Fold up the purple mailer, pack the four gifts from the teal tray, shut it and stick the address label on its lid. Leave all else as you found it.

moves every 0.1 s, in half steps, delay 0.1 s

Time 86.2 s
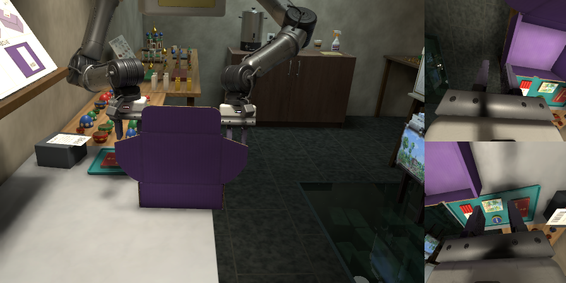C523 R448602481501600499400501497050e398570545 L525602471501596473400501499026e574528542

R446522576500500502500 L509504507494500501500
R442522575500498502500
R445524572
R456532563
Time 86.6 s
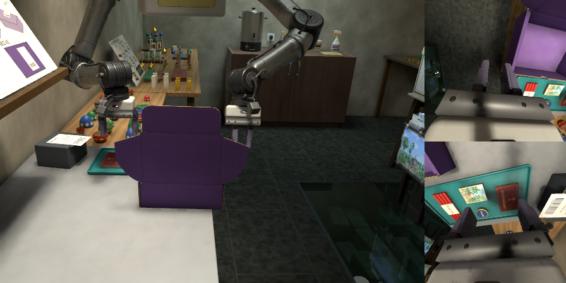C523 R436607498500600499400500497085e384570561 L528604474500594466400500499026e579530546

R468542547
R481556525
R493562509
R500540502
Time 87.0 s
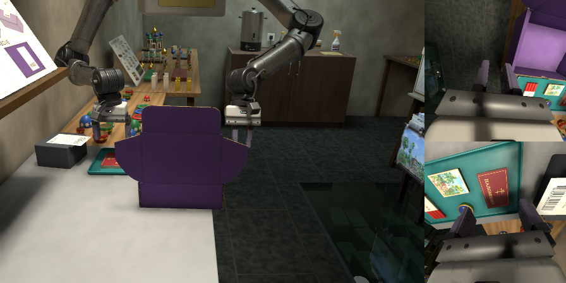C523 R428616508500600500400500496085e377568572 L528604474500594466400500499026e579530546

R502514500
hold
hold
R500522498
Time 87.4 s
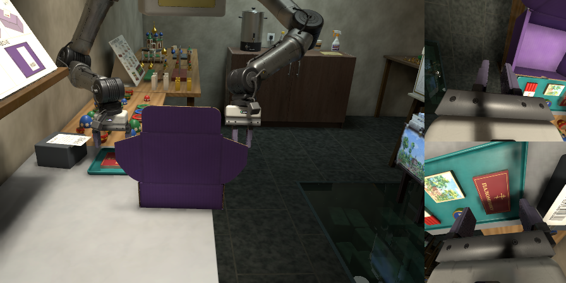C523 R428621509500600500400500496085e378568573 L528604474500594466400500499026e579530546

R500544498
R502550498
R502544498
R500534500
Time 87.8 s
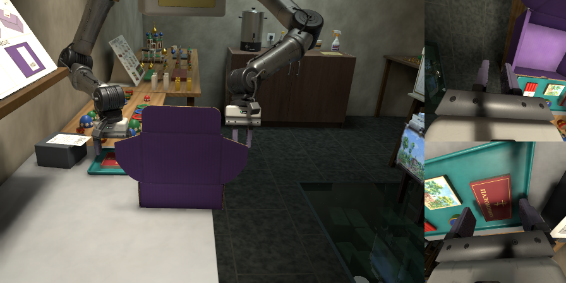C523 R428629508500600500400500496085e380569573 L528604474500594466400500499026e579530545

R500526500
R500514500
hold
hold
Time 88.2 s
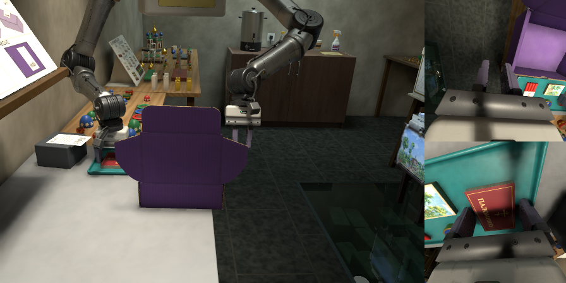C523 R428635508500600500400500496085e382570573 L528604474500594466400500499026e579530545

R500500500500500500495
hold
hold
R500500500500500500495
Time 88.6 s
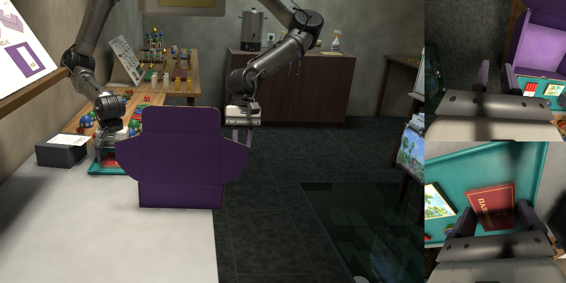C523 R429635508500600500400500496080e382570573 L528604474500594466400500499026e579530546

hold
R500500500500500500495
hold
R500500500500500500495
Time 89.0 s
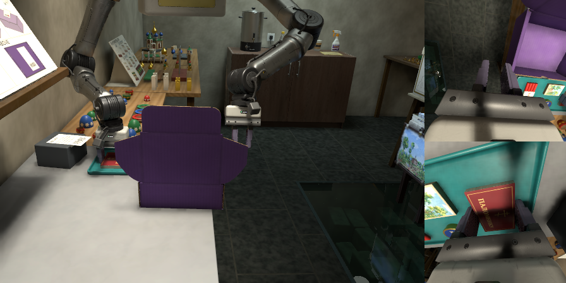C523 R429635508500600500400500496070e382570573 L528604474500594466400500499026e579530546

hold
R500498500500500500495
hold
R500500500
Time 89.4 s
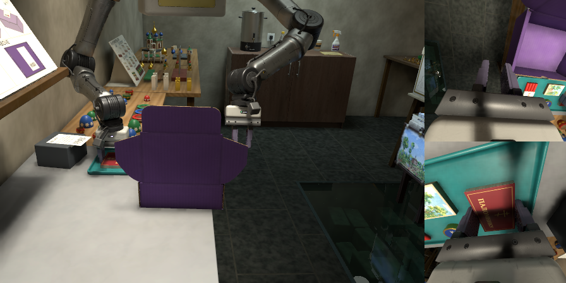C523 R429634508500600500400500496067e382570573 L528604474500594466400500499026e579530546

hold
R500500500
hold
R500484500
R500454500
R500428498
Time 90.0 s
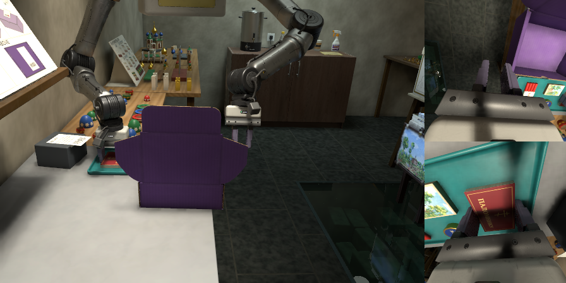C523 R429633508500600500400500496067e382570573 L528604474500594466400500499026e579530546

R500412498500498500500
R513416492500490500500
R532434480502480500500
R555458462502466502500
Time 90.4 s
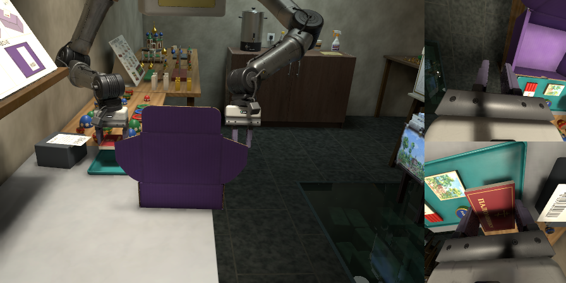C523 R429616507500600499400500493067e378568571 L528604474500594466400500499026e579530546

R576480447500452500500
R587494442500446500500
R589498439500444500500
R589498439500444498500
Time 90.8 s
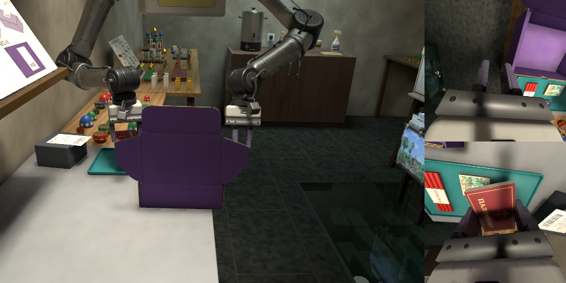C523 R444611497500600500408500462067e386569554 L528604474500594466400500499026e579530545

R587498440500444498500
R587498442500444500500
R589496441500444500500
R589496439500444498500
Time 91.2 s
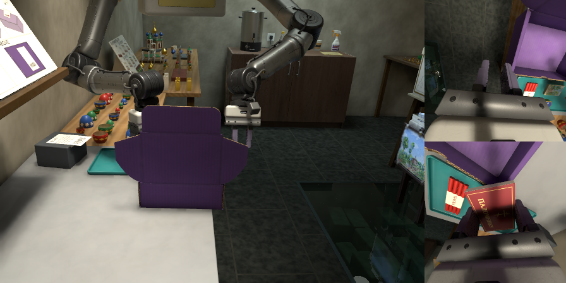C523 R463610484499600501432500427067e400567536 L528604474500594466400500499026e579530545

R587496440500442498500
R587498442498442500500
R589498441498444500500
R581506446500450498500
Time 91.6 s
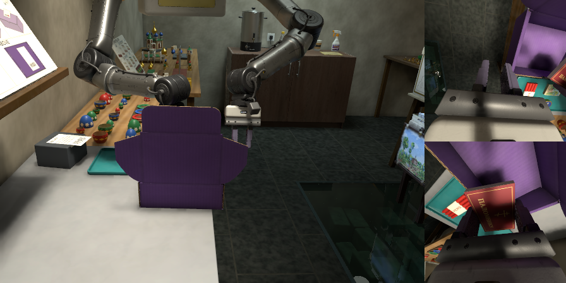C523 R482610471499600500469500405067e418561521 L528604474500594466400500499026e579530545

R564522455500458498500
R542526470500470500500
R519514489
hold
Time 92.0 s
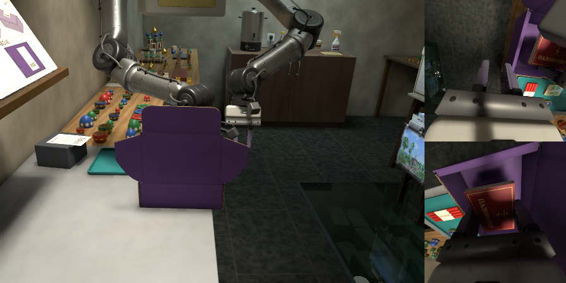C523 R497613461500600501500501400067e435553513 L528604474500594466400500499026e579530545

hold
hold
R502534500
R500568500
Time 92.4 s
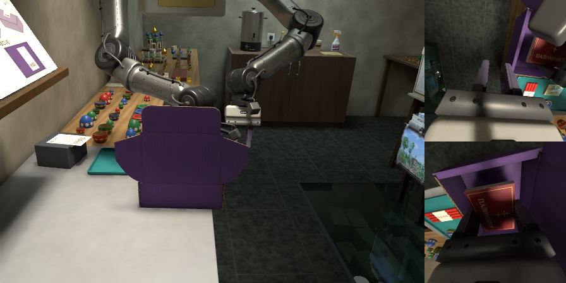C523 R497614461500600500501500400067e435553513 L528604474500594466400500499026e579530545

R500580502
R500572500
R500558498
R500542500498500500510
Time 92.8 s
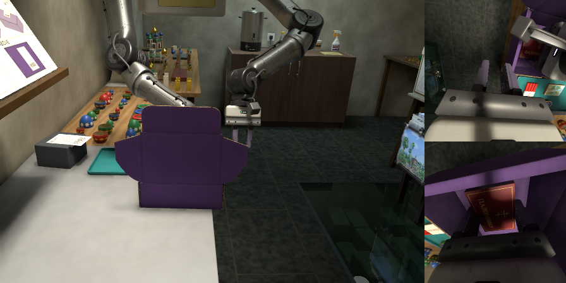C523 R497629461500600501501501400067e443553515 L528604474500594466400500499026e579530546

R500520500
R500506500
hold
hold
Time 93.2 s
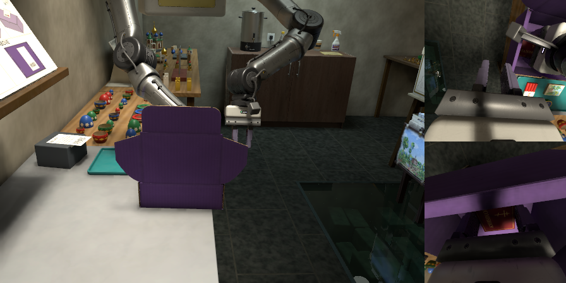C523 R497635461500600500501500400067e448552515 L528604474500594466400500499026e579530546

hold
hold
hold
R500462500
R500422500
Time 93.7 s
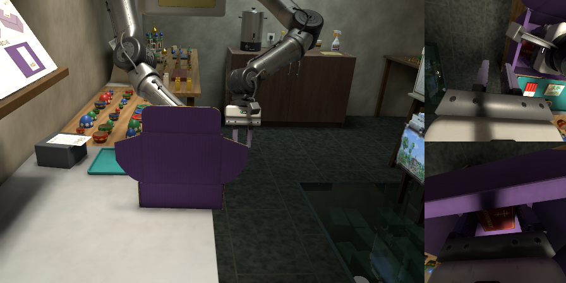C523 R497635461500600500501500400077e448552515 L528604474500594466400500499026e579530546

R494410503500504500500
R489418510500512500515
R477434521502524500500
R462452533502540500500
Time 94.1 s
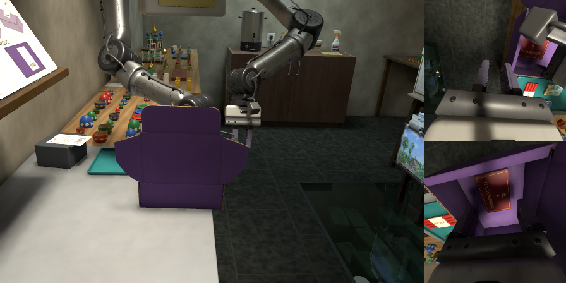C523 R496618462500600499497499400077e435555514 L528604474500594466400500499026e579530545

R446474550500556500500
R434488562500568500500
R427498569502576500500
R425498569502578500500
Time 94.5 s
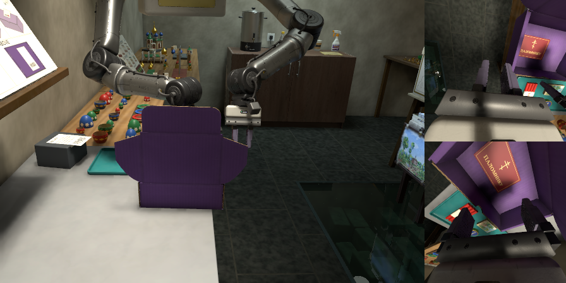C523 R486611472500600499460499408092e421562522 L528604474500594466400500499026e579530545

R425498569500580500500
R425500569500580500500
R427500569500578500500
R428502564500576502500
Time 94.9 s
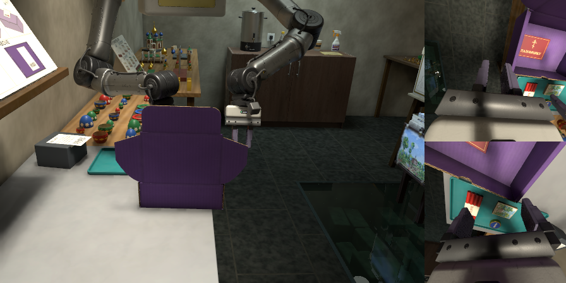C523 R470610487500600500416500446092e407571539 L528604474500594466400500499026e579530545

R439514555502564502500
R453528543502548500500
R473548524500528500500
R491558509
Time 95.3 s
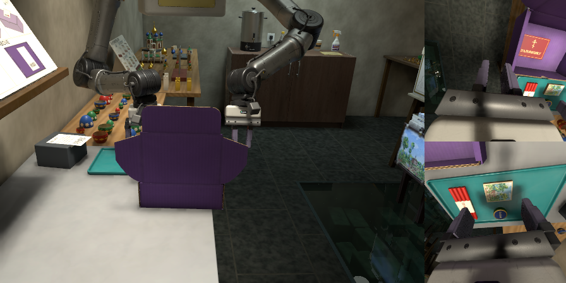C523 R456613499500600500400500491092e400575557 L528604474500594466400500499026e579530546

R500540502500502500500
R500514500
hold
R500500500
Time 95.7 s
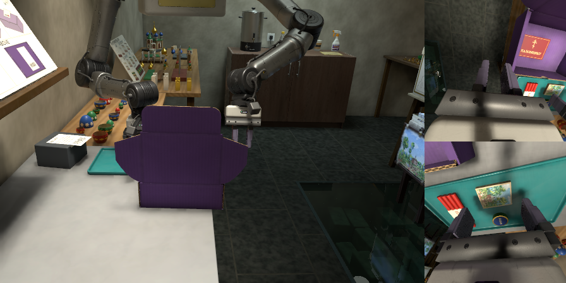C523 R455621500500600500400500496092e400575560 L528604474500594466400500499026e579530546

hold
hold
R500522498
R499544496500498500500
R499550496
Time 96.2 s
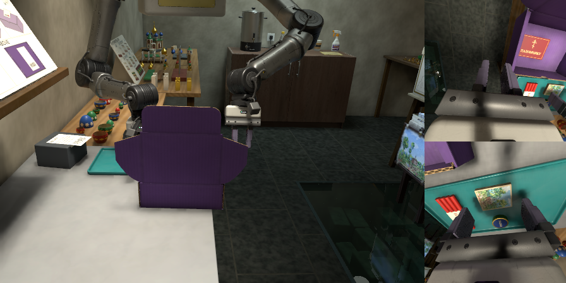C523 R455624499500600500400500496092e400575560 L528604474500594466400500499026e579530546

R499544496
R500536498
R500526500
R500514500
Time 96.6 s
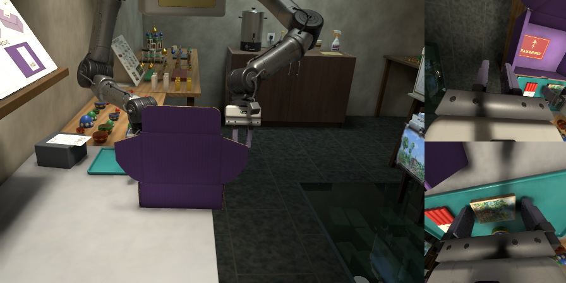C523 R455633499500600500400500495092e402576560 L528604474500594466400500499026e579530545

hold
hold
R500500500500498500495
hold
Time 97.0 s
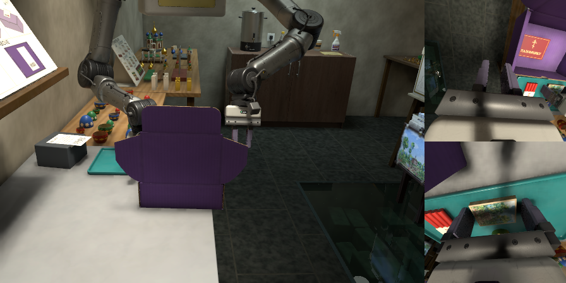C523 R455635499500600500400500495092e402576560 L528604474500594466400500499026e579530545

R500500500500500500500
R500498500500502500495
R500500500500500500495
R500500500500500500495
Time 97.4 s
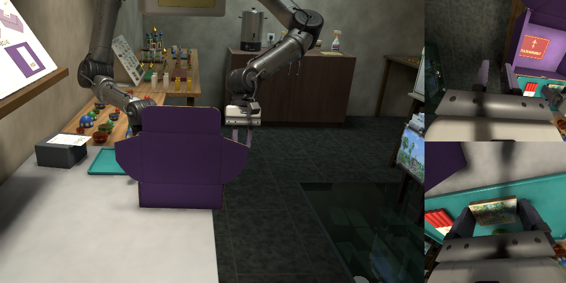C523 R455634499500600500400500495082e402576560 L528604474500594466400500499026e579530546

R500500500500500500495
R500500500500500500495
R500500500500500500495
R500500500500500500495
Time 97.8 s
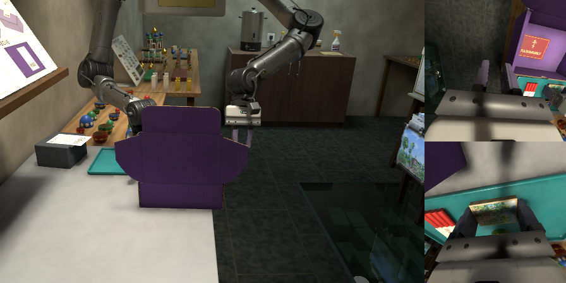C523 R455635499500600500400500495075e402576560 L528604474500594466400500499026e579530546

hold
R500500500500500500495
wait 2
R500470500
R500438500
R500418498
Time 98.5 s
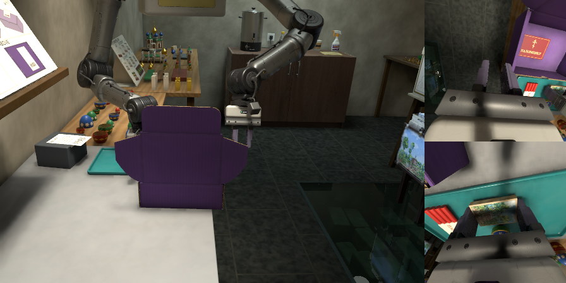C523 R455630499500600500400500495074e402576560 L528604474500594466400500499026e579530545

R503412495500496500500
R510424484500480500500
R516444468500464502500
R525468450500444502500
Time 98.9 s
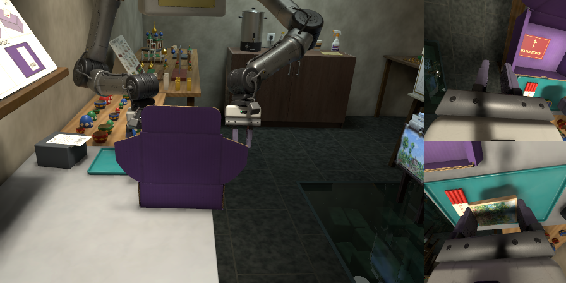C523 R456613497500600500401500485074e399574557 L528604474500594466400500499026e579530546

R534488439502430500500
R537496432502424498500
R537496430500422498500
R535496431498420500500
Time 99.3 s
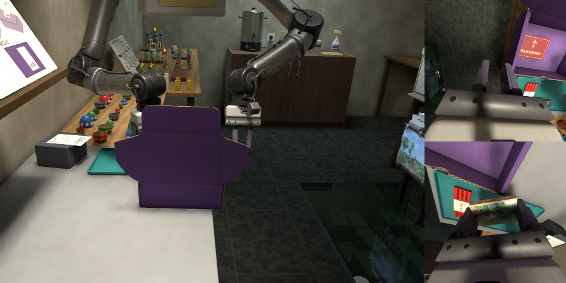C523 R463610483500600500422500437074e402569539 L528604474500594466400500499026e579530546

R535496433500422500500
R537496432500422500500
R535500435500424500500
R531514443500434498500
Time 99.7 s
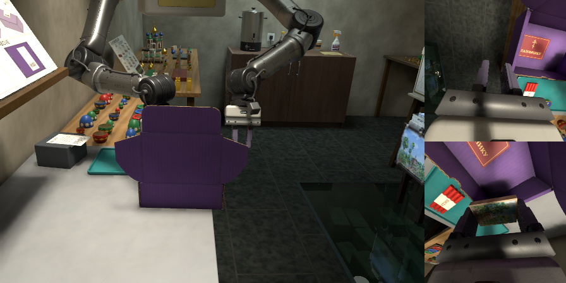C523 R471610468499600500470500405074e408561523 L528604474500594466400500499026e579530546

R522528457500448498500
R513522478498470500500
hold
hold
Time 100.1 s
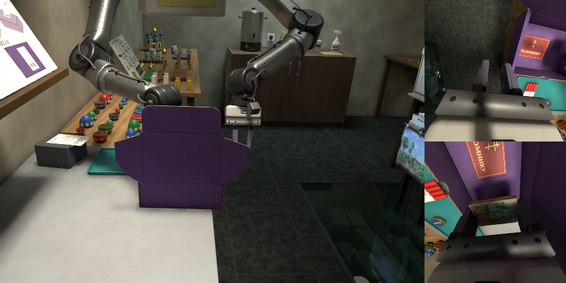C523 R475614461500600500501500400074e415556515 L528604474500594466400500499026e579530545

hold
R502534500
R502568500
R502580502
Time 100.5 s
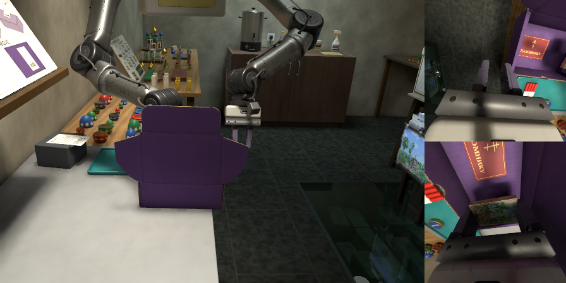C523 R475619461500600500501500400074e416557515 L528604474500594466400500499026e579530546

R500574502
R500558500
R500540500500500500510
R500520500
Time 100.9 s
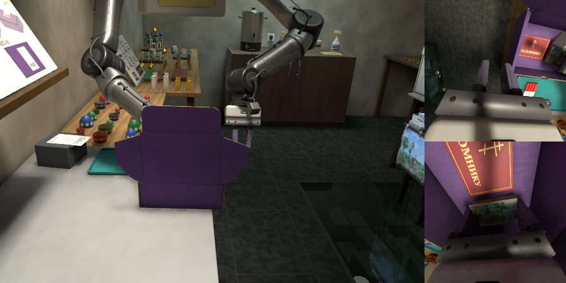C523 R476633461500600500501500400074e423558517 L528604474500594466400500499026e579530545

hold
R500500500
hold
hold
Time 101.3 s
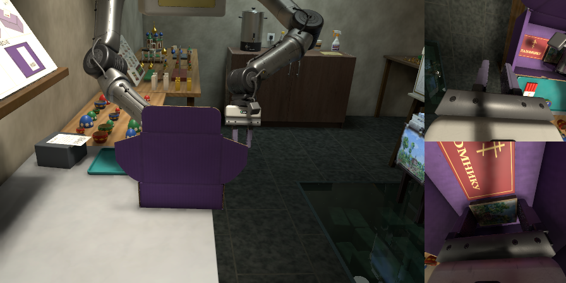C523 R476635461500600500501500400084e425559517 L528604474500594466400500499026e579530545

hold
hold
R500458500
R500416500500502500500
R499404504500506500500
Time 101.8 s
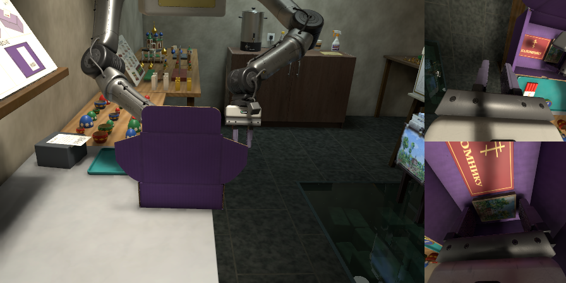C523 R476629461500600500501500400084e423558517 L528604474500594466400500499026e579530545

R502416518500516500495
R507436539500534500500
R508456559500552500500
R509478582502570500495
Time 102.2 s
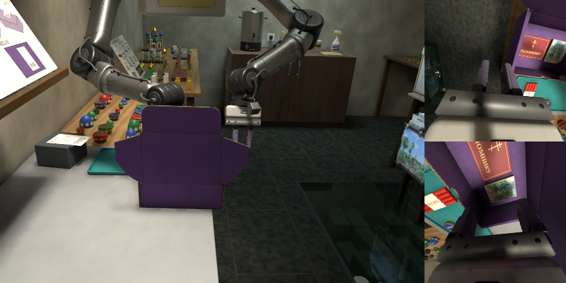C523 R477613467500600499483499401079e415559518 L528604474500594466400500499026e579530546

R511492597502584500500
R514498603500590500495
R514498603500592500500
R514498603500592500496
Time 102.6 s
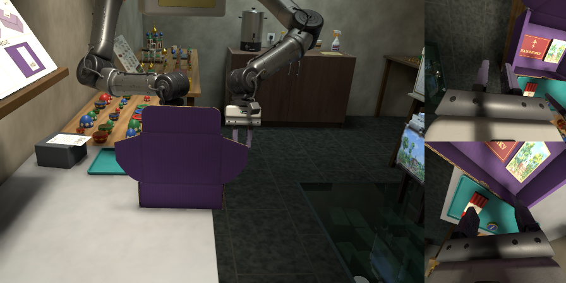C523 R479610487500600500429500430069e413568533 L528604474500594466400500499026e579530546

R514500599500588500500
R512510587500578500500
R510524569500564500500
R506548542500538500500
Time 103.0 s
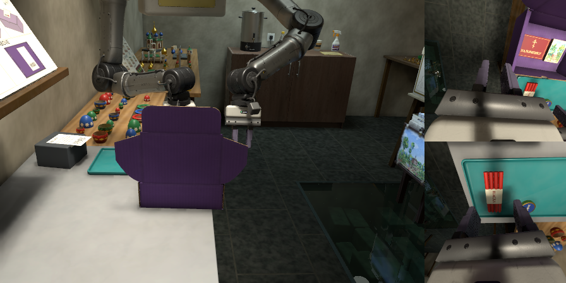C523 R482612507500600500401500484065e417577554 L528604474500594466400500499026e579530545

R502562518500514500500
R498542502
R500514500500500500500
hold
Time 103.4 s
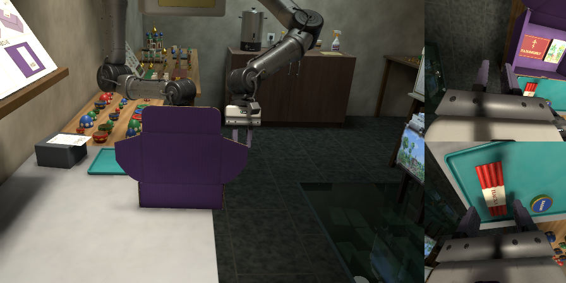C523 R482621511500600500400500496065e419578562 L528604474500594466400500499026e579530545

R500500500
R500504498
R499522496
R501542496
R501548496
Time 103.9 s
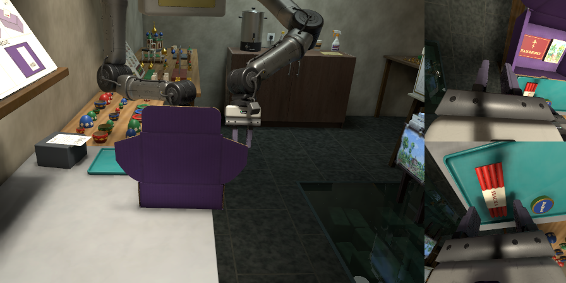C523 R482623510500600500400500496065e419578562 L528604474500594466400500499026e579530546

R502544498
R502536498
R500528500
R500514500
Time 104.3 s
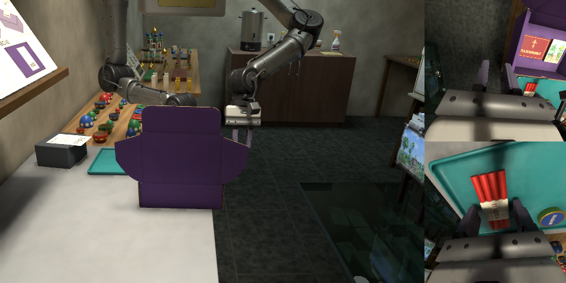C523 R482633510500600500400500496065e420578562 L528604474500594466400500499026e579530545

hold
hold
R500500500500500500495
hold
hold
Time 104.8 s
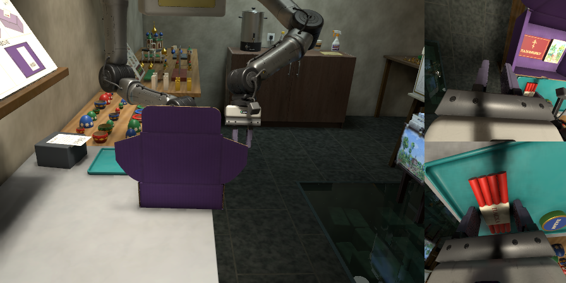C523 R482635510500600500400500496064e420578562 L528604474500594466400500499026e579530545

R500500500500500500495
hold
R500500500500500500495
hold
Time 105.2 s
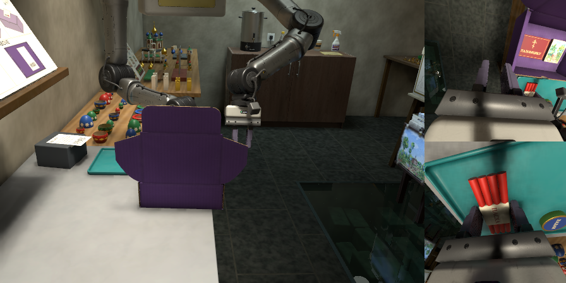C523 R482635510500600500400500496051e420578562 L528604474500594466400500499026e579530546

R500500500500500500495
hold
R500500500500500500495
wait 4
R500470500
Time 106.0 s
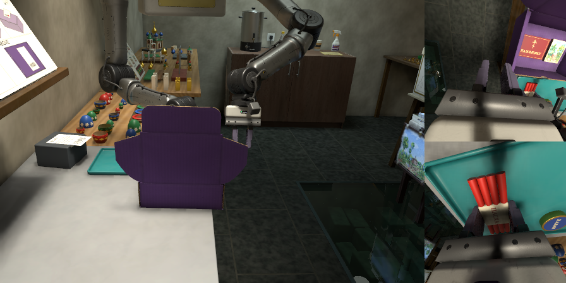C523 R482635510500600500400500496047e420578562 L528604474500594466400500499026e579530546

R500438500
R500418498
R501412494502496500500
R505422479502480500500
